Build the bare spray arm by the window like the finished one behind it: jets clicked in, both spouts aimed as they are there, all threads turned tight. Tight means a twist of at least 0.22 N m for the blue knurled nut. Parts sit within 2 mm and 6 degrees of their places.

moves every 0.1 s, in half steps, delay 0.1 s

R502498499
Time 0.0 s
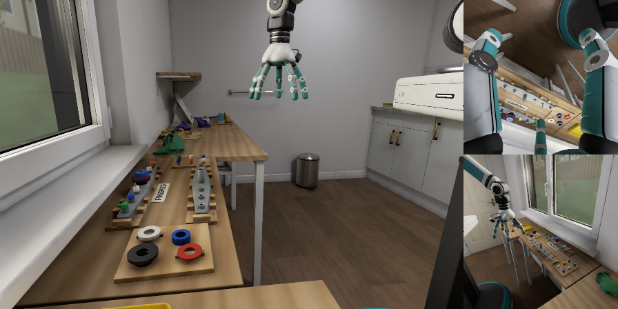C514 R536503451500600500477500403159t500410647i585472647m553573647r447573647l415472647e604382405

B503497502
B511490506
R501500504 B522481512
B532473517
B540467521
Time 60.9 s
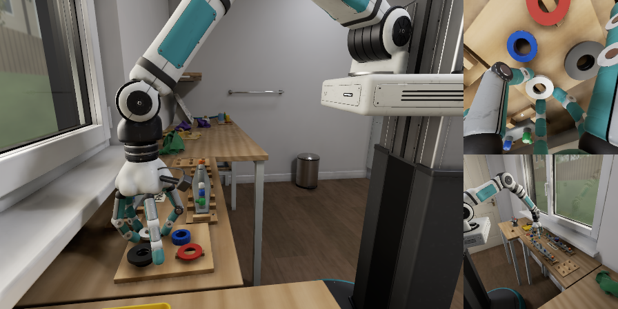C514 R458567362500600500401500488043t500470647i613464629m516522647r482524646l388463629e522430392

Rm497496500r503497500
Rm497495500r503496500
Rt500504499m498497499r501498499
Rt500511496i496501504m496494496r504494497l504501503
Rt500518492i494502505m493490493r507490494l506502505
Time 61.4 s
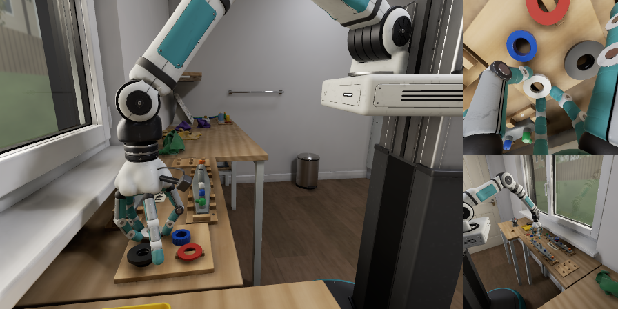C514 R458567362500600500401500488039t500467647i613464629m513518647r485521647l388463629e522430392

R501496502t500518491m492488492r508488493l506502505
R501484502t500518492i494502505m492488493r508487493l506502505
R501470504t500517493i494502505l506502505
R507448513i494502505l506502504
R512430528i494502504l506502504
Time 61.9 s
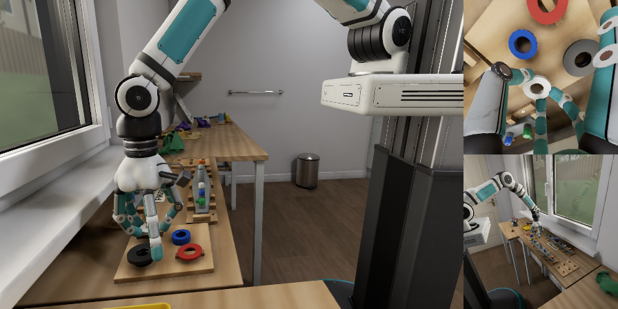C514 R458564362500600500401500488036t500471646i605466636m512518646r485521646l395466636e522428392

R515426550i494502504l506502504
R521434571i495502503m493488493l506502504
R525448584t500517492i494502504l507502504
R529460589l507502504
R530468593i496501502l506502503
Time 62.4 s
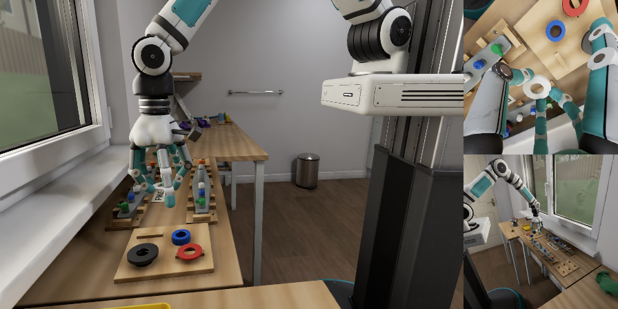C514 R462547377500600499401499488036t500470646i597469642m512518646r485521646l404469642e530411402

R529476596
R530482598
R530486598i498501501r507486493l502501501
R530490598
R530494598
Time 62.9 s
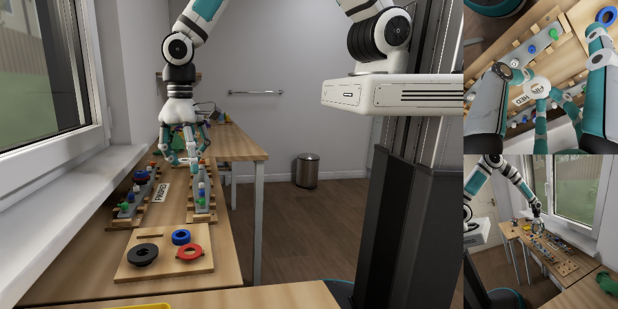C514 R470541404500600499401500488036t500470646i593470644m512518646r485521646l410471645e536401416

R530498591
R526502580
R518502557
R513502536
R506502517
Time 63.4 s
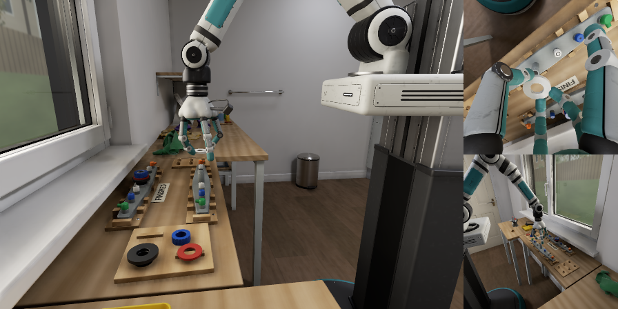C514 R476541426500600499401500488036t500470646i591471645m512517646r485521646l411471645e539398427

hold
hold
hold
R499526496502502499500
R493554492
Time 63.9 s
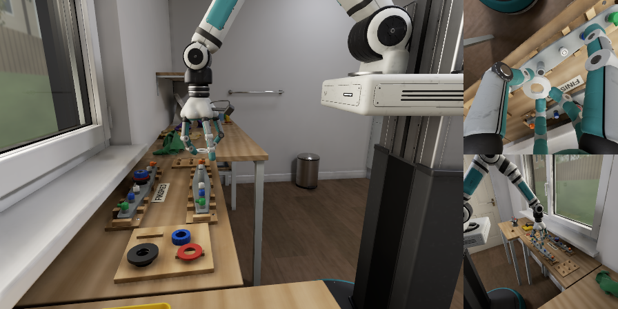C514 R477542428500600500401500488036t500470646i591471645m512517646r485521646l411471645e538398427

R494556494i499500500m494488494
R500544500
R505532502
R503526503i499500500
R503526501
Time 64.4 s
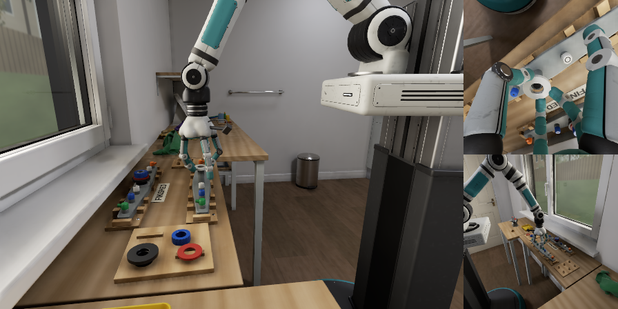C514 R476555427500600500401501489036t500470646i590471645m512517646r485521646l411471645e530406427

R503530501
R503532501
R503530501
R501518502
hold
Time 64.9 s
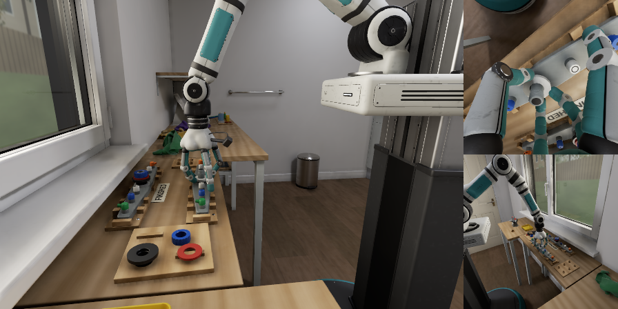C514 R476564427500600500401500489036t500470646i589471645m512517646r485521646l411471645e525412427

hold
R503496501t500513494m495492496r505489495
R503494501t500505499m498497499r502496499
Rt500499500m501500500r500501500
hold
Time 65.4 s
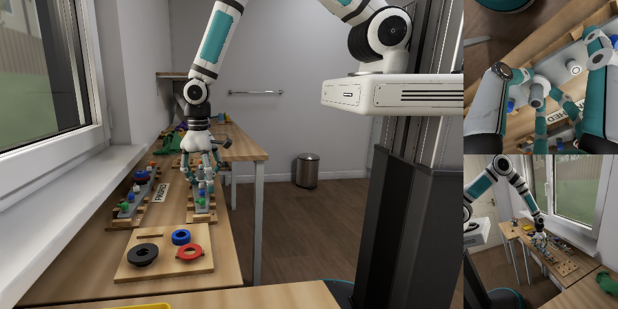C514 R476564427500600500401500489037t500469647i589471645m512518647r484521646l411471645e525412427

Rt500500499m501500499r500501499
R503494501t500500499m500501499r499501499
R503482501t500498500m502502500r498502500
R503468501t500493500i508497496m506508500r495506500l492497496
R501454496t500490500i513496493m509513500r494508500l485495491
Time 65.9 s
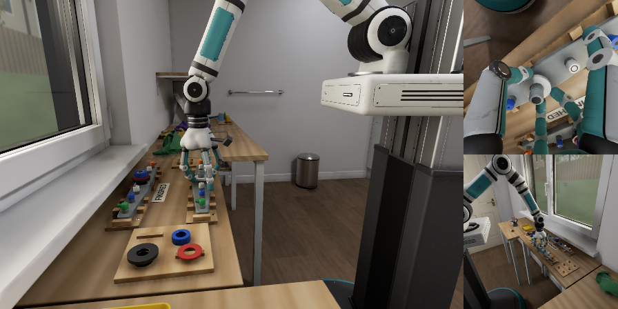C514 R476561427500600500401500489042t500467646i589471645m514520646r483524646l411471645e526411427

R497444486500498500500t500489500i513496492m510513500r493509500l482494489
R493456456500494500500t500494500i513496491r495507501l486496490
R488474424500488500500t500498500i511496491l490497492
R483488404500482500500t500502500i510497492l495498495
R481492398498478501500i506498495l495498495
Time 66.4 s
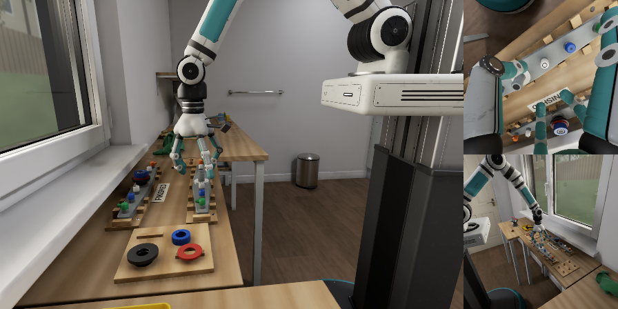C514 R474551414500600501402500482069t500456647i608465633m525533646r476533647l393465634e531404421

R481496398498478501500
R483498398500478500500i502499499
R483500396500478500500
R483502396498478501500l495499496
R481504398498478501500
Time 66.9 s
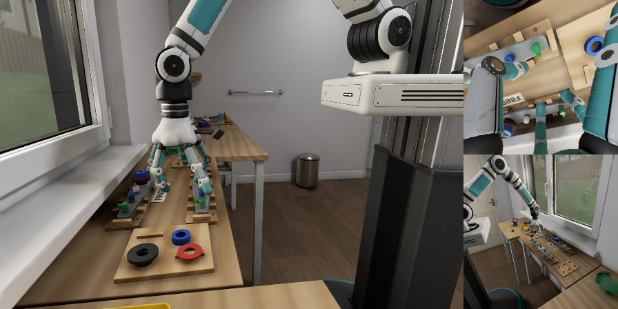C514 R468551385500600501408500462068t500458647i613463629m525534646r476534647l392465633e530409406

R481506398498476501500i501500499l497499498
R481510398498476501500l497499497
R482514400498478501500
R484518406498482501500
R487522415498484501500
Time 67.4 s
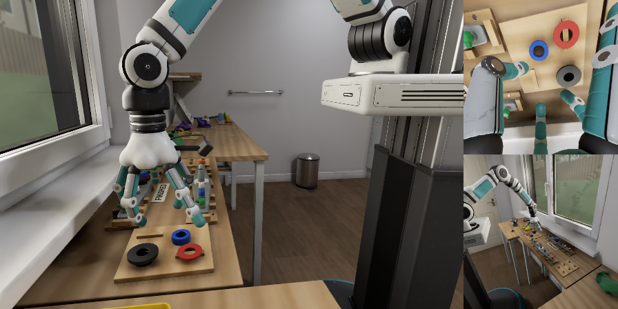C514 R463554356500600501418500442068t500458647i611464631m525534646r476534647l388464630e528419392

R492520441
R495516468
R498506488
R502500499500498500500
hold
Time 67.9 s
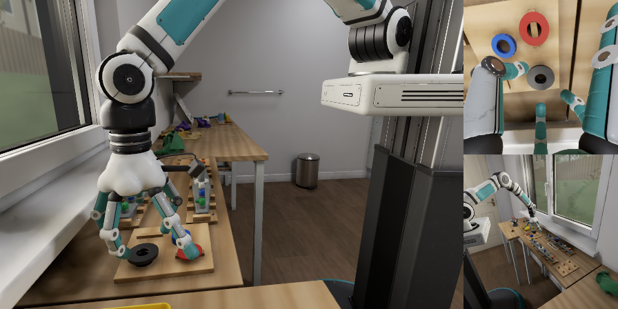C514 R461559344500600500422500438068t500458647i611464631m525534646r476534647l387463629e527428384

hold
R501520502t500502500m499499500r501498500
R501538502498502501500t500505500m497497500r503495500
R503534501
R503518501t500505500m497497500r503496500
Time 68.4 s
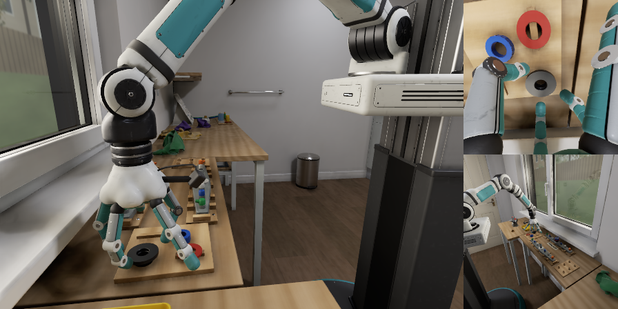C514 R461565344500600500422500438063t500461647i611464631m523532646r477531647l387463629e525432383

R503508501t500505500m498497500r504496500
Rt500505500m498497500r504496500
Rt500505500m498497500r503496500
Rt500505500m498497500r503495499
Rt500499500m498497501r500499500
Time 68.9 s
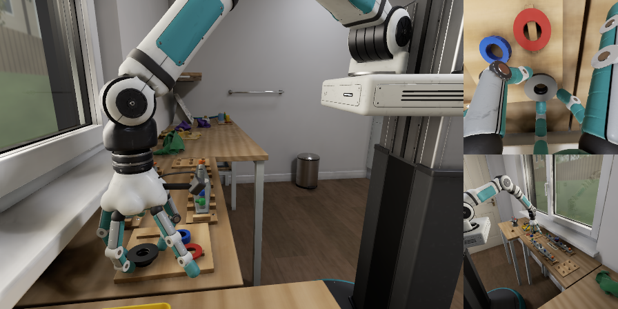C514 R461567344500600500421500438051t500468647i611464631m520528646r481527647l387463629e525434383

Rm498497500
Rt500505498r503496498
Rt500515494i499500501m495493496r507490495l504501504
Rt500523490i496501503m491488493r511485492l506502505
Rt500523489i493502506m489485492r512483491l506502505
Ri493502506r512482491l506502505
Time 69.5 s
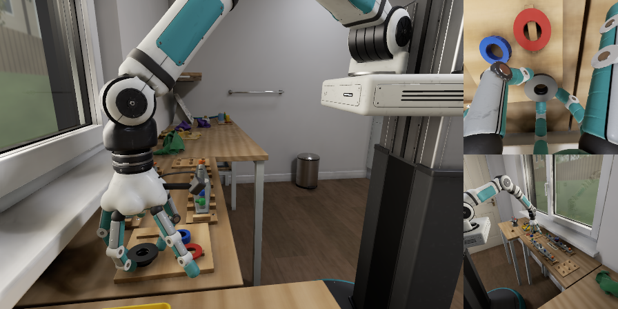C514 R461566344500600500421500438047t500469646i611464631m519526646r482526647l388464630e525434383

Ri494502505l506502505
R503494501t500520490i495502504m489486492l506502505
R503484501l506502504
R501468504i497501502l506502504
R504444518500502500500
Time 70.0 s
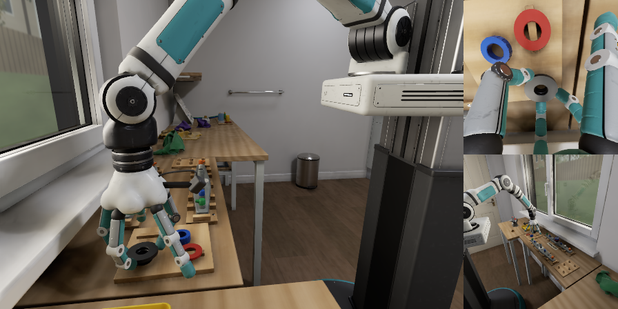C514 R461566344500600500421500438046t500471646i602467639m519525646r482526647l398467638e525433383

R508426535500508500500m489487493l505502503
R514428559500514500500i499500501l505501503
R518438581500518500500i498501501l504501502
R518450593500520500500
R520462599500520500500r513482490l502501501
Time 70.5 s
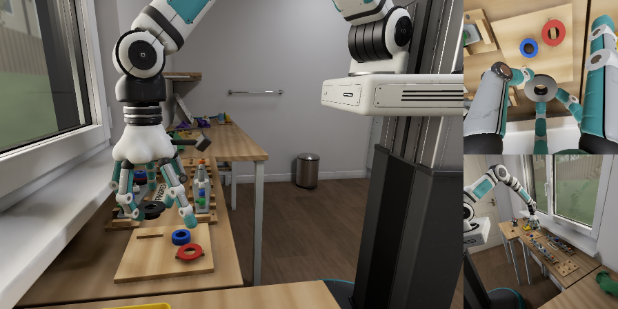C514 R463549356500600500416499446046t500470646i599468641m518525646r482526647l406469643e530416392

R522472600500520500500i497501501l502501501
R522476600502520499500i496501502l503501501
R521480603502520499500
R522484605502520499500i495501502l502501501
R522488605500520500500
